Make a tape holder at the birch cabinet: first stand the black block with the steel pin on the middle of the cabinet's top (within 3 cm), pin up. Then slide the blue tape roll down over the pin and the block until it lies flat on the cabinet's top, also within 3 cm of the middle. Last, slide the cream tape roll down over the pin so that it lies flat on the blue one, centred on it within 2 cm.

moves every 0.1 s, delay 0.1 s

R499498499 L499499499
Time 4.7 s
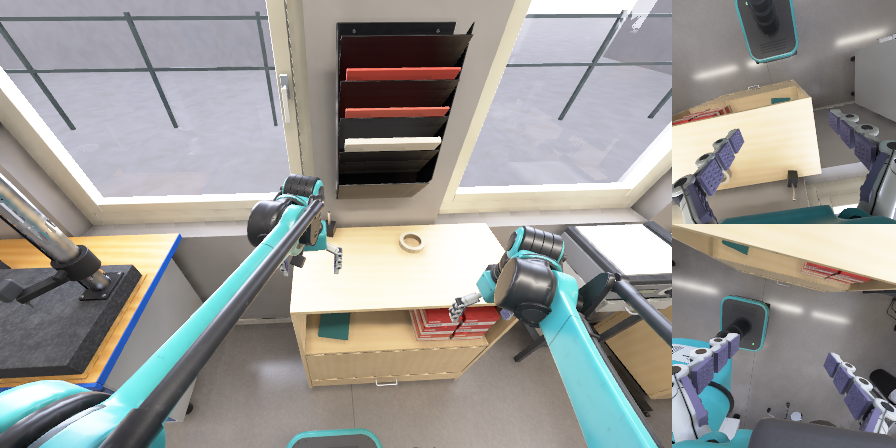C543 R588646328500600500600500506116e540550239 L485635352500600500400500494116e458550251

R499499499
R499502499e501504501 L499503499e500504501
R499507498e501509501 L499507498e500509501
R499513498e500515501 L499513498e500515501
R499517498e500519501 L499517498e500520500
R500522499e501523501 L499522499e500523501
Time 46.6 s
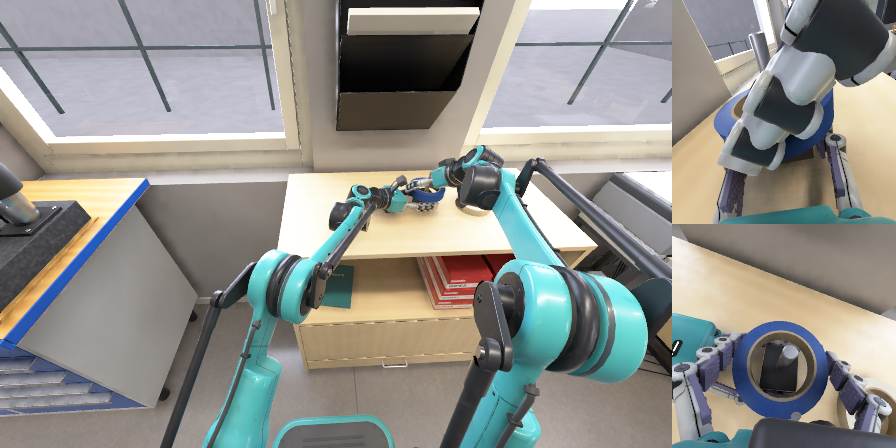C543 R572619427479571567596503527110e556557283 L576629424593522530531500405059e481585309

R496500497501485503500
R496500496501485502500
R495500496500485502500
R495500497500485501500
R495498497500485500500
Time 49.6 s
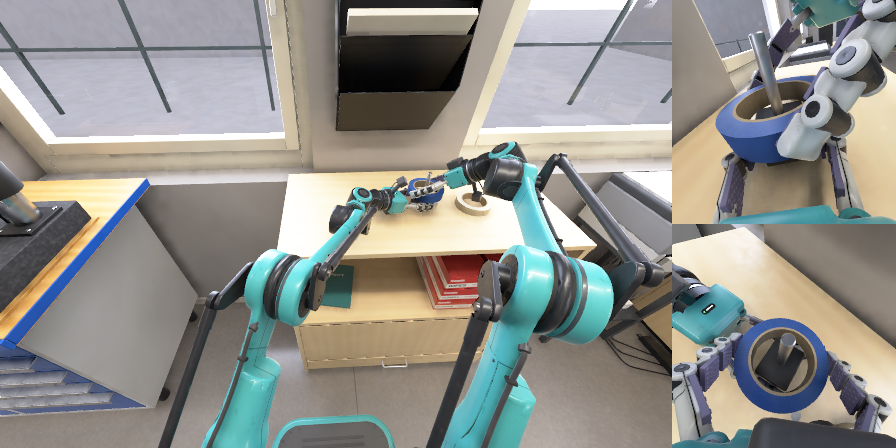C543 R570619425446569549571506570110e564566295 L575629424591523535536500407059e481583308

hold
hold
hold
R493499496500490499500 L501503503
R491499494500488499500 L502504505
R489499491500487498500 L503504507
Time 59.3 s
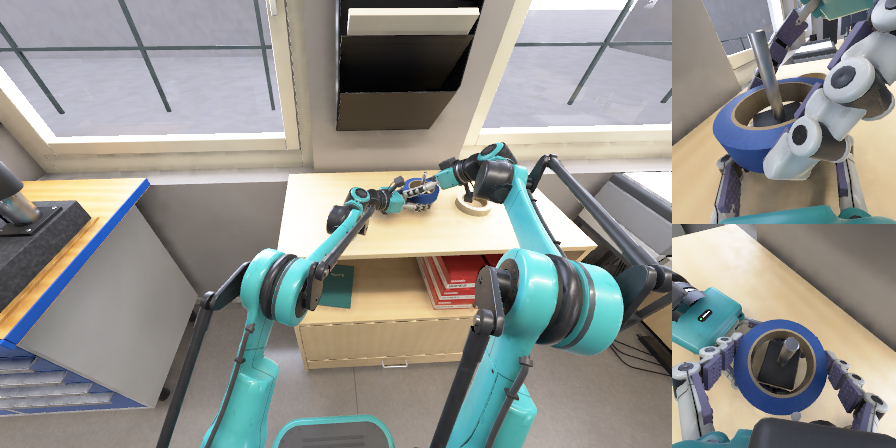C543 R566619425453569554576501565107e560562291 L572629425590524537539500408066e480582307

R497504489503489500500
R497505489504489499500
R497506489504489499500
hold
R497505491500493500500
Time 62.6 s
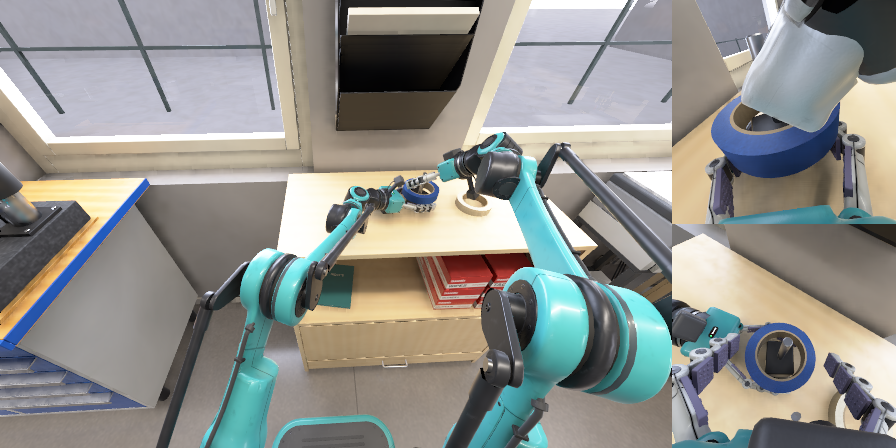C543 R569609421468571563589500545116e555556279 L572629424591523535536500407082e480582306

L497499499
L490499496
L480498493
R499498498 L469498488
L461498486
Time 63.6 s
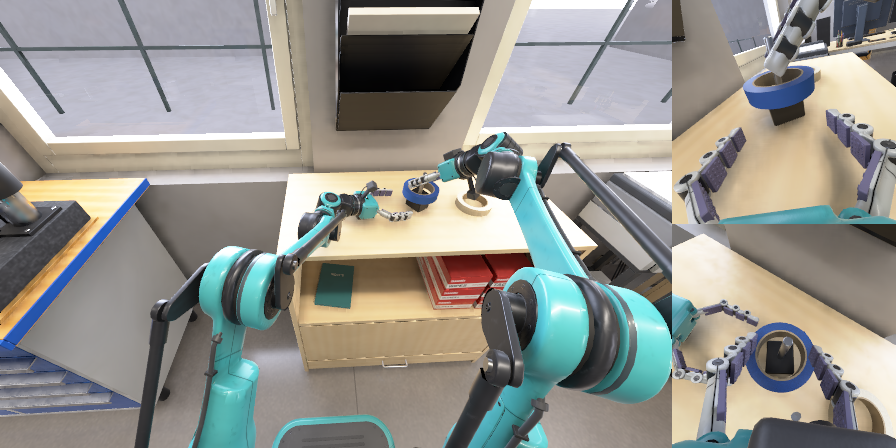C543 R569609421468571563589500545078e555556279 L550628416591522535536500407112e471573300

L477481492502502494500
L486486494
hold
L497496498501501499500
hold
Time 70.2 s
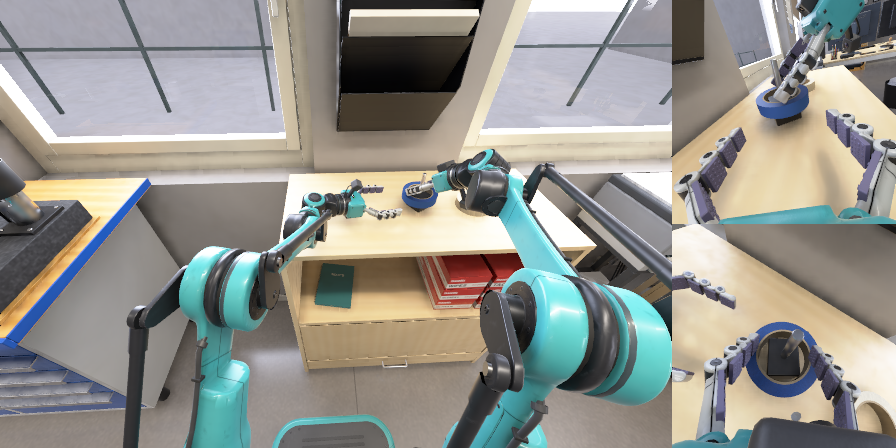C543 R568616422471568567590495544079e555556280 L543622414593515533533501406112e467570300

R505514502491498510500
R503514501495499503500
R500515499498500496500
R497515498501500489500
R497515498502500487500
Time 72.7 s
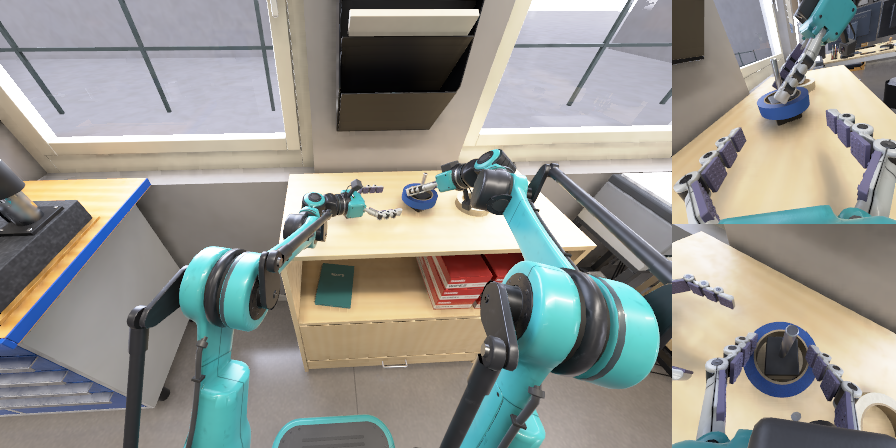C543 R569618423466568564589503545079e557557283 L543622414593515533533501406112e467570300

R497515498502500488500
R500515499499500493500
R503515501495499501500
R506516502492499508500
R506515502492498510500
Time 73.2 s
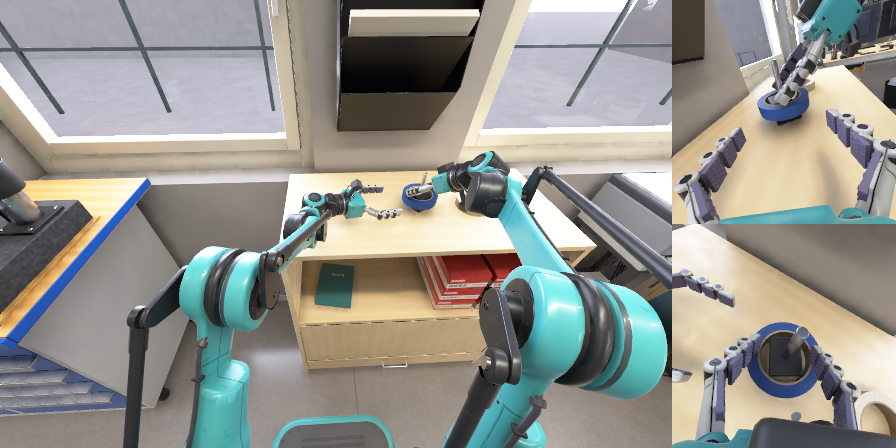C543 R568618423469569566590499544078e556556281 L543622414593515533533501406112e467570300

R503514501495499503500
R499514499498499497500
R497514498498500495500
R498512499498500497500
hold
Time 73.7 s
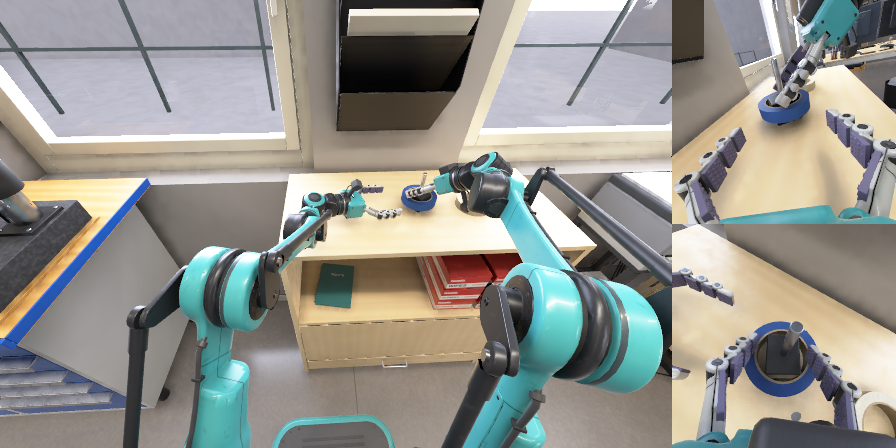C543 R569619423468569565590500544078e557557282 L543622414593515533533501406112e467570299

hold
hold
R499512501
R499516501
R499519501
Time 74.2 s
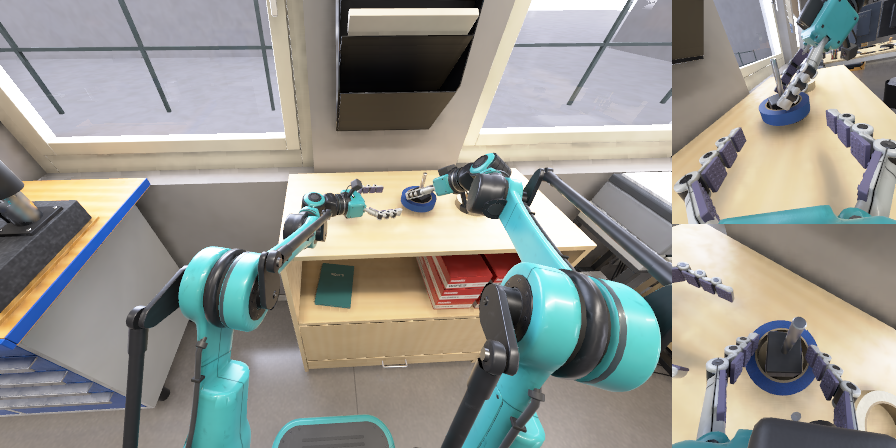C543 R568621422468570564589500545077e556557282 L543622414593515533533500406112e467570299

R500519500
R500517500
R500514501
hold
hold
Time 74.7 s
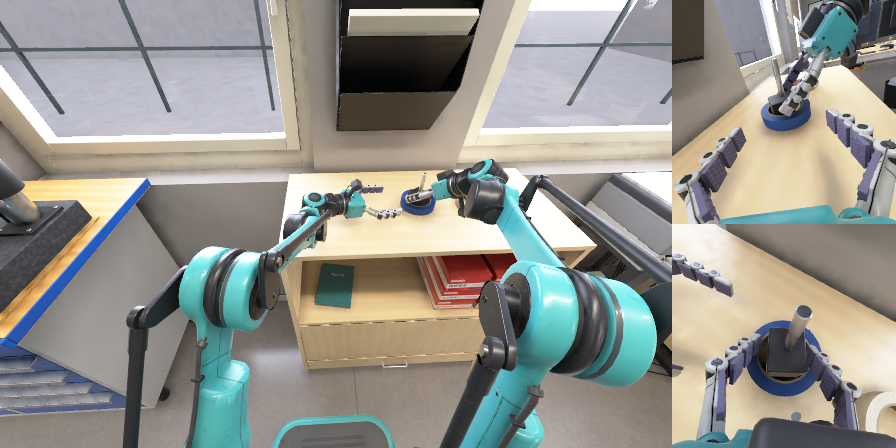C543 R568624422467570564589502545077e557557283 L543622414593515533533501406112e467570299

hold
hold
R501510502
R501512502
R501513502
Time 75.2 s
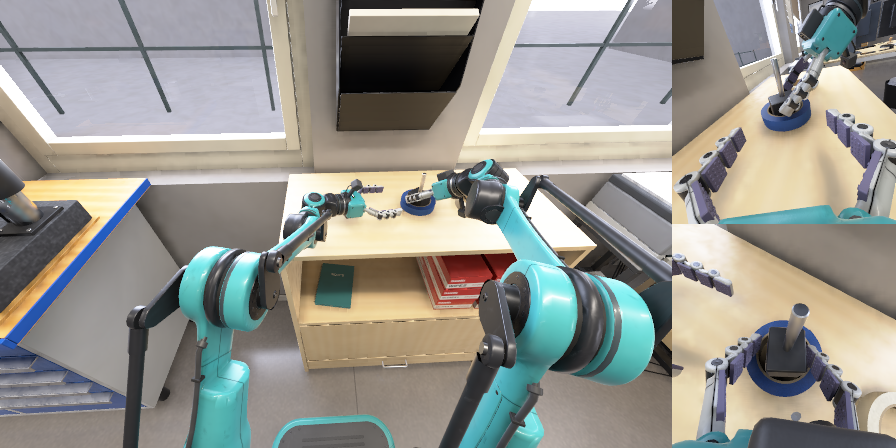C543 R568625422466570563589503545077e557558283 L543622414593515533533501406112e467570299

hold
R502513503
hold
hold
hold
hold
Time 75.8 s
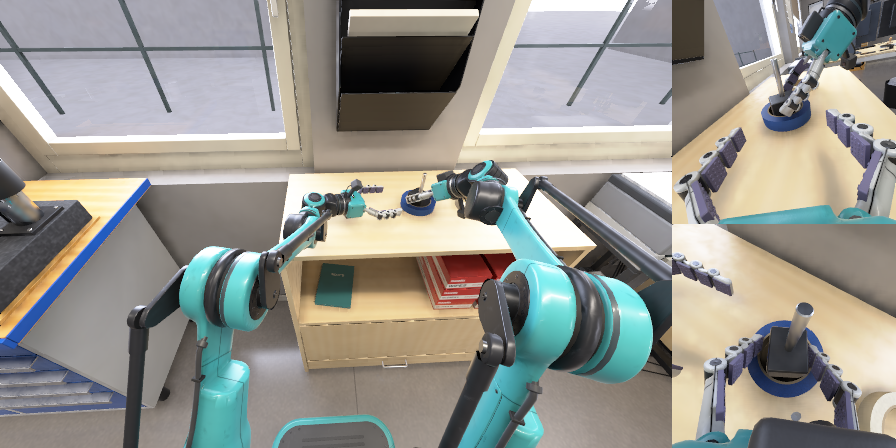C543 R568625422466570563589503545077e557558284 L543622414593515533533501406112e467570300

R503503504
R503496505
R503491505
R501488504
R499489500
R498492498
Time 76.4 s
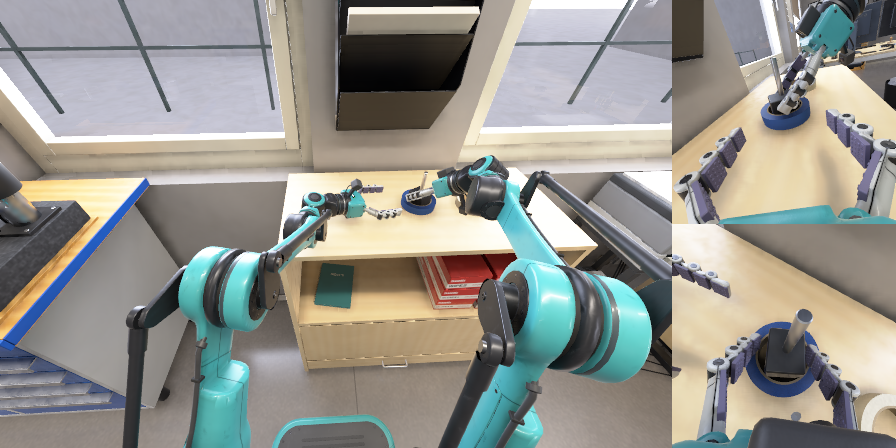C543 R568624422467571563589501545076e556558282 L543623413593516533533500406112e466570298

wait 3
L499498499
hold
R499498499
hold
R499498499500500500511
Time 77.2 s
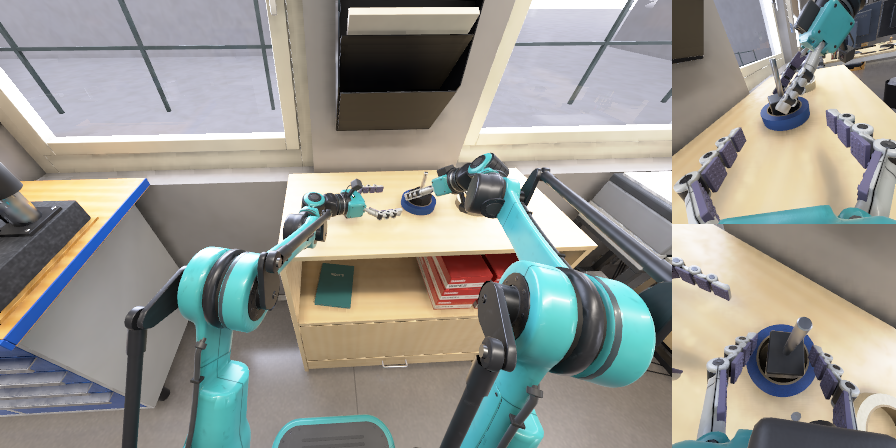C543 R568622422469571563589500545077e556557282 L543622413593515533533500406112e466570298

R501500501
R502503502
R502506502
R501508501
R500509500
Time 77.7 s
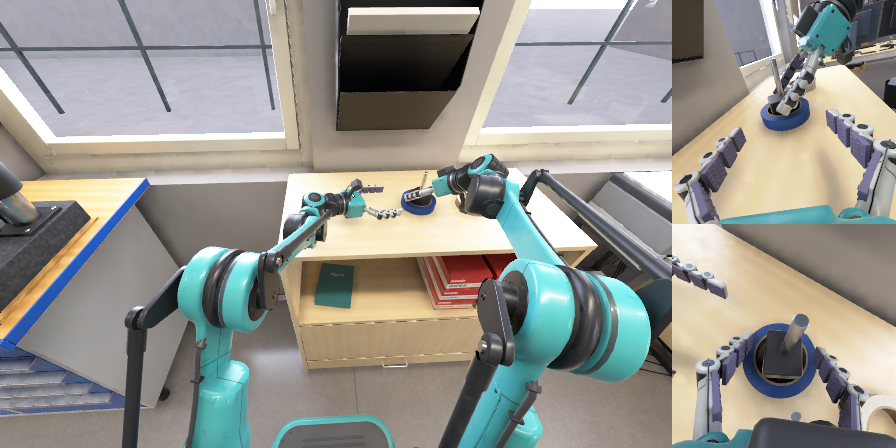C543 R569624423468571563589500545088e557558283 L543623413593515533533500406112e466570298

R499509499
R499509499
R499510499
R499509500499500500497
R500509500499500500508
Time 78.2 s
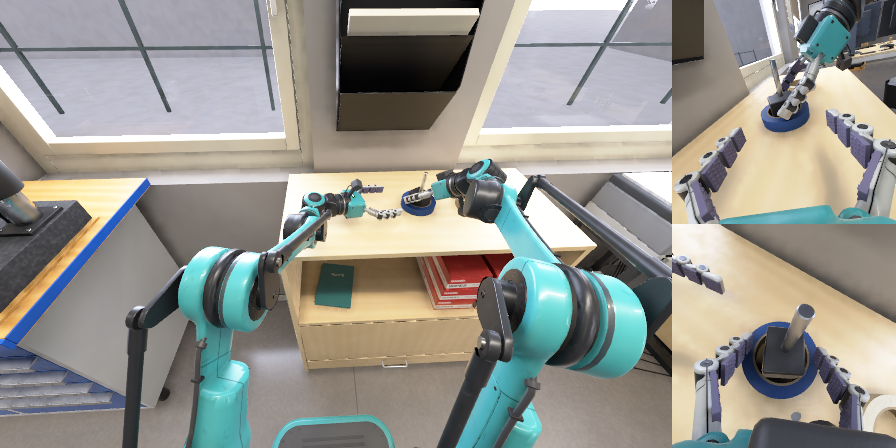C543 R569626424468570564589500545090e557558285 L543622414593515533533501406112e467570299

hold
hold
hold
hold
hold
R501493497498500499526
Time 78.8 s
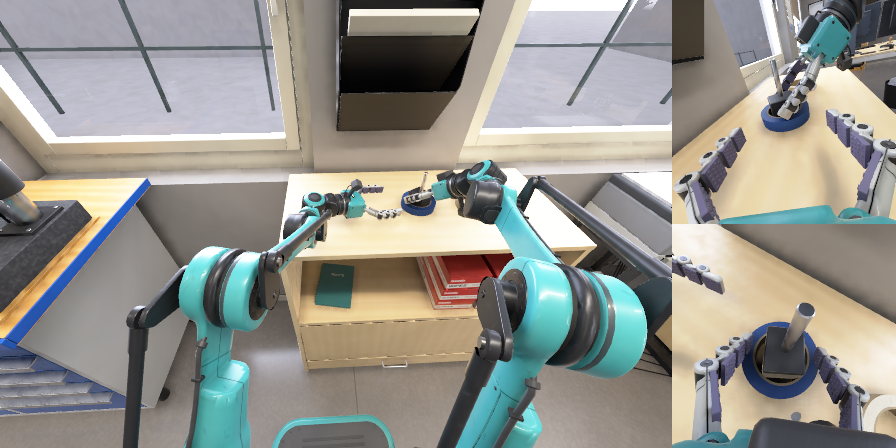C543 R570626424468570564589500545089e558558285 L543622414593515533533501406112e467570299

R504478492
R513461479
R520455468500502500500
R529463473501508500500
R534473486501515500500
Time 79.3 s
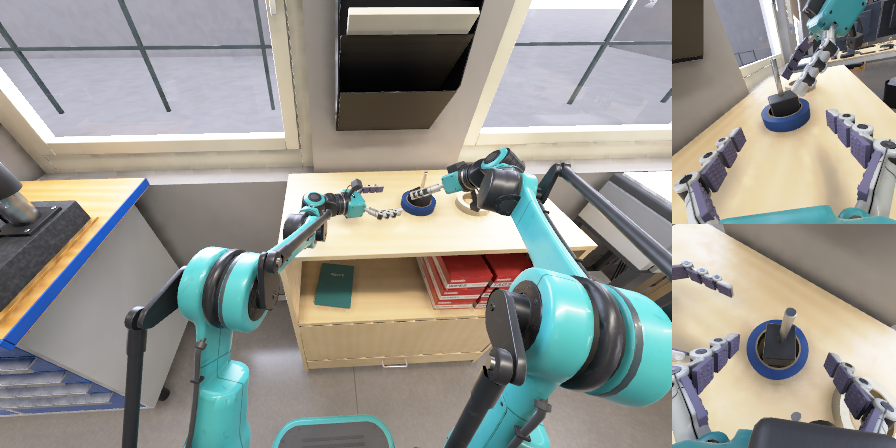C543 R575614416470571564591500542116e556555276 L543622413593515533533501406112e467570298

R539482499501521500500
R542487505501523500500
R546494507501524500500
R547501508502524500500
R544507508501524499500
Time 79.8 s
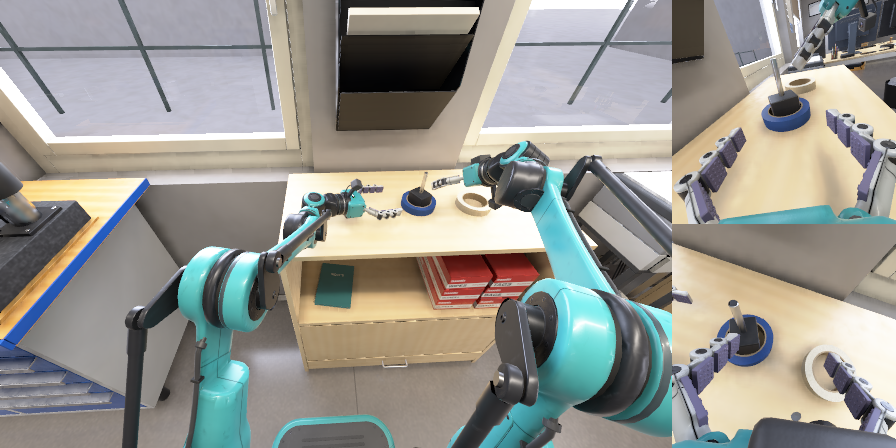C543 R591610417489570570599500516116e556554274 L543623413593515533533500406112e466570298

R538510507501524499500
R533512506501524499500
R531514505502523499500
R530515504502522499500
R528515504501520499500
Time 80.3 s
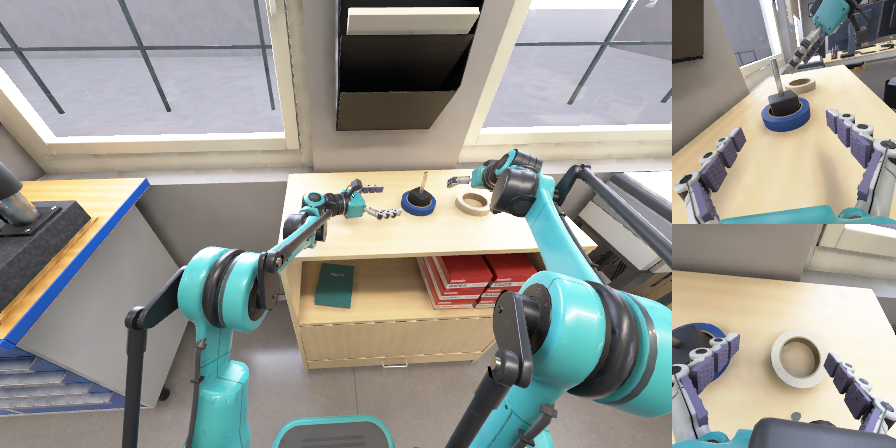C543 R607615420513569571598500482116e557555277 L543622413593515533533500406112e466570298

R524513503501516500500
R519510503500513500500
R511506501500508500500
R505502500
hold
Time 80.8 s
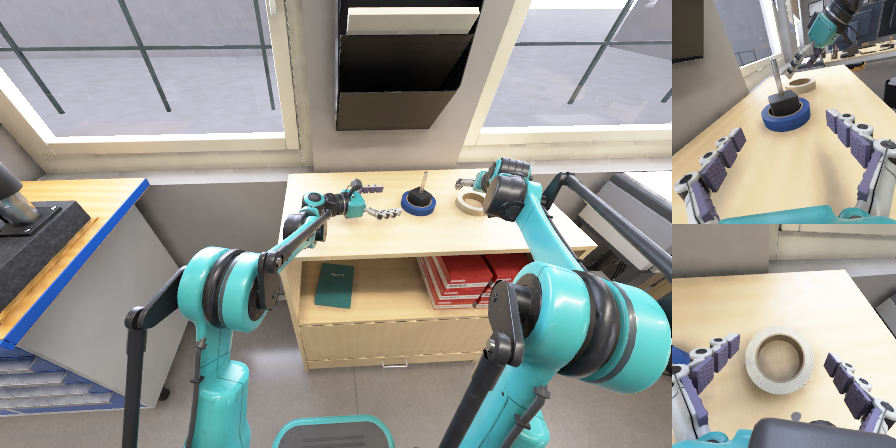C543 R616621422527568568593500463116e559557281 L543623413593516533533500406112e466570298

hold
hold
R500506502
R501514505
R502519508
R502518508
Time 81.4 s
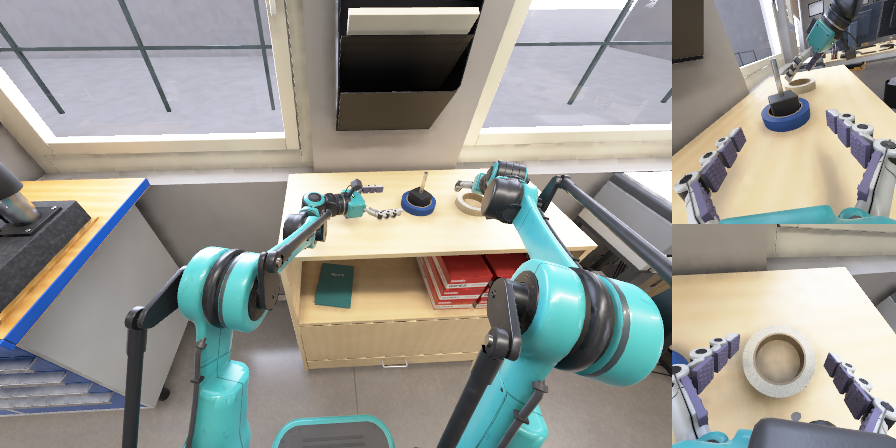C543 R617624423527568568593500462116e559558283 L543623413593515533533500406112e466570298

R502515507
R502513506
R502512506
R502510506
R501506504
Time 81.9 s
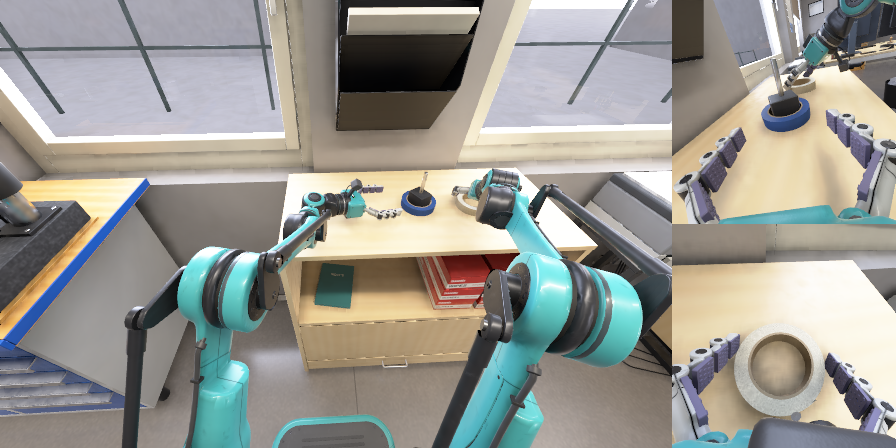C543 R618631427527568568593500462116e561561287 L543623413593515533533500406112e466570298

hold
hold
R499498499
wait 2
R499498499500500500460
R499498499500500500460
R499498499500500499460
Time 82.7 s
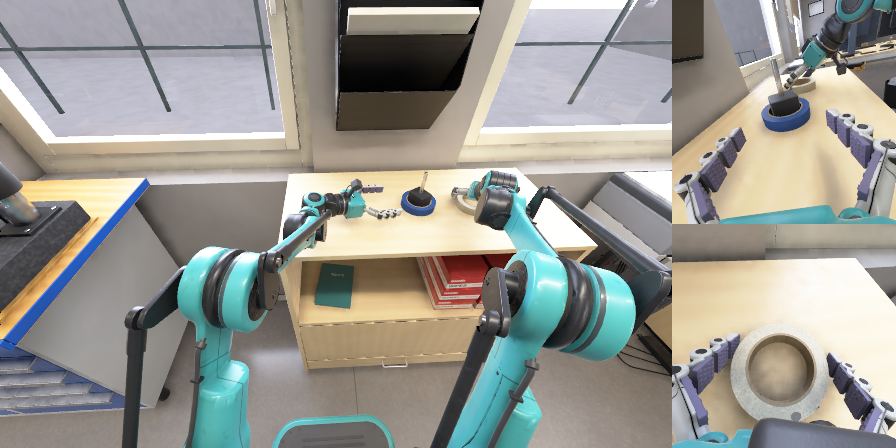C543 R618632428527568568593500462116e562562289 L543623413593515533533500406112e466570298

hold
R499498499500500500490
R499498499500500500490
R500498499500500500490
hold
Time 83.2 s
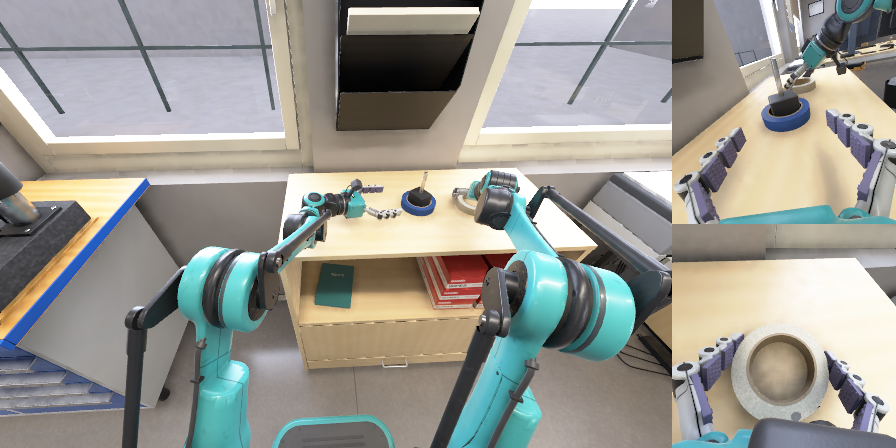C543 R618632428527569568593500462108e562562289 L543623413593515533533500406112e466570298

hold
R499498499
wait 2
R497488494 L511498501501495499473
R494476489 L523499503501489497500
R488461485501498500500 L536499504502484496500
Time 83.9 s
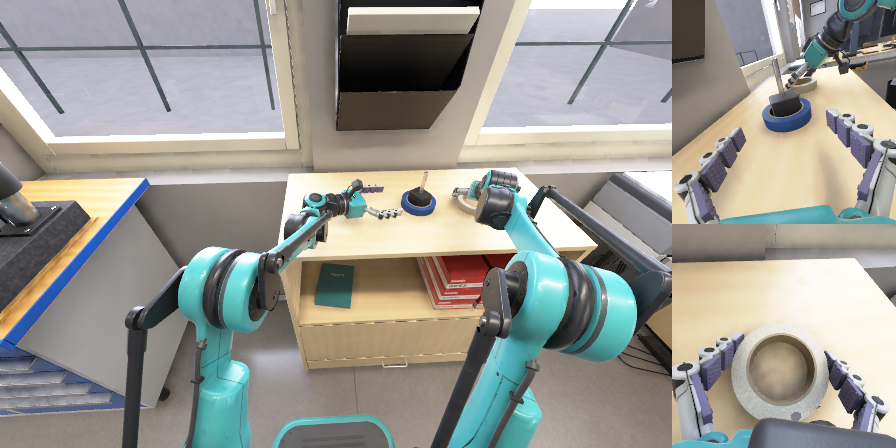C543 R618631427527569567593500462108e562561288 L545623413592515535536501407109e467570297

R481452485501496500500 L539499505502482496500
R470447491501490500500 L537499507502484496500
R460446497500484499500 L533499509502487497500
R452448503500479499500 L530500512501492498500
R447451505501477500500 L529500515
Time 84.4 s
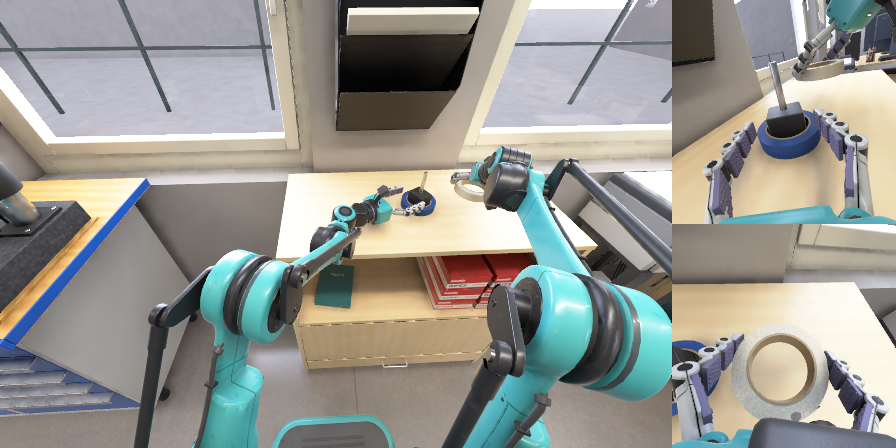C543 R607612423519569570597500474108e557556280 L560623417583509554555500416085e474569295

R443458507501477500500 L526500516
R440464507501477501500 L523500514
R441473507501479500500 L516502510
R445479506501480501500 L510504506
R453486505501484500500 L505506503
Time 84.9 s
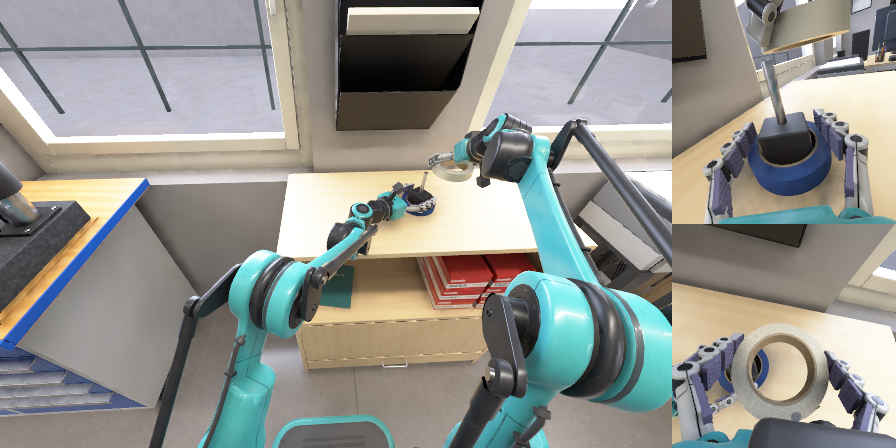C543 R584597426497569573600499505108e554555277 L570624423582509556556500417085e480575299

R462490504500487501500 L503507501
R476494502500492500500 L501505500
R488497501
hold
hold
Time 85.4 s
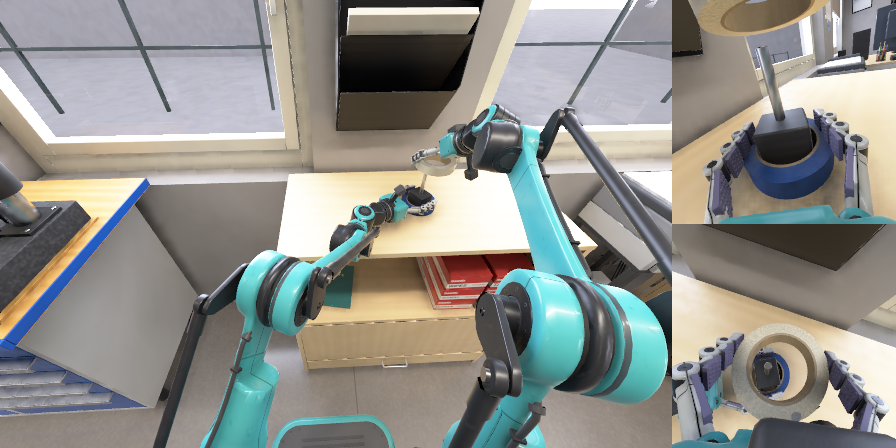C543 R572594428486568572598500520108e553555278 L571627424582508556556500417085e482577301

R499498499
hold
L499500499500500500490
L499500499500500500490
L499500499500500500490
L500500499500500500460
L501500499500500500490
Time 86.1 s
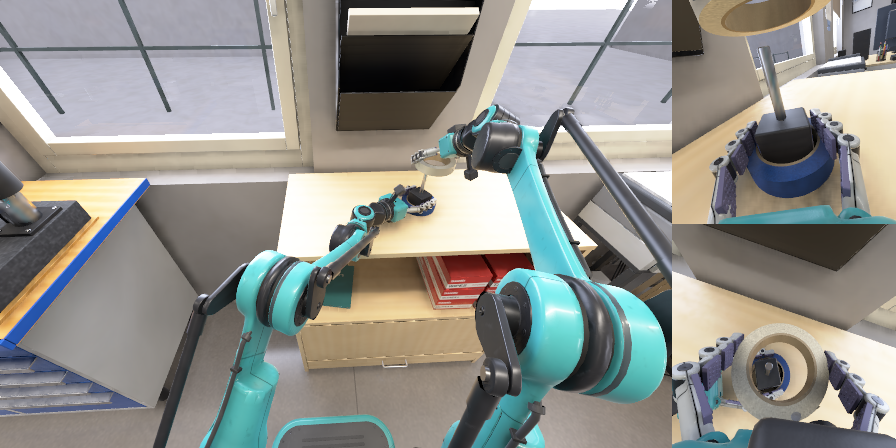C543 R572594428486568572598500520108e553555279 L571627425582508556556500417075e482577302

L501500499500500500490
L501500500500500500490
L501500500500500500490
L500500500500500500490
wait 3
L501500499
L501500499500501500500
L502500499500502500500
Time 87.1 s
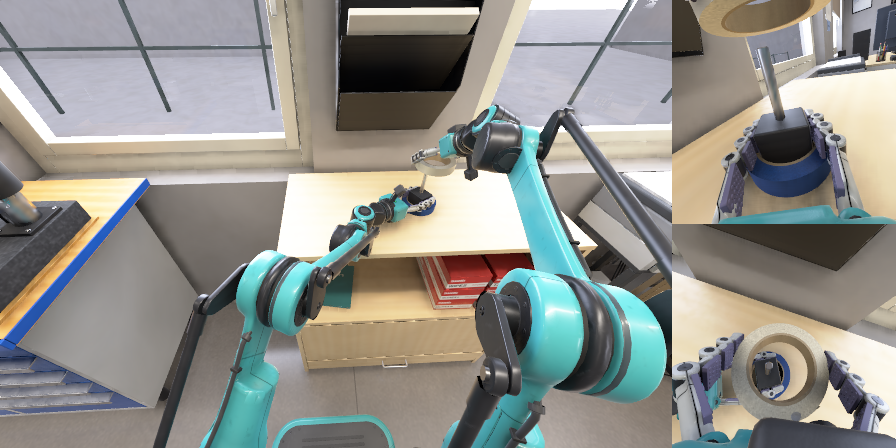C543 R572594428486568572598500520108e553555279 L571627424582508556556500417059e482577302

L503500499500503500500
L503500499500503500500
L504500499500504500500
R499498499
L504500498500504500500
